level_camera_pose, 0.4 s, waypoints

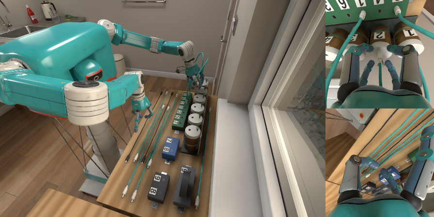R -111 551 568, 8 100 -2, 96 -9 -28, 10, tips 0 -12 110, 94 0 110, 0 11 109, -94 0 111. L 182 522 800, 34 93 -15, -33 26 91, 44, tips 0 30 122, 27 0 123, 0 -27 123, -27 0 123. Base. Camera 672, -2 66 75, 100 4 0
R472638392508600498596491472010t500500500i500500500m500500500r500500500 L545630450534593485467526591044t500500500i500500500m500500500r500500500 B500500500

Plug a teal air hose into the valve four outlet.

R474655396511599497596489474015t500499501i502500498m500503502r498500498 L514626461536588469497534594072t500513500i516500500m500484500r484500500
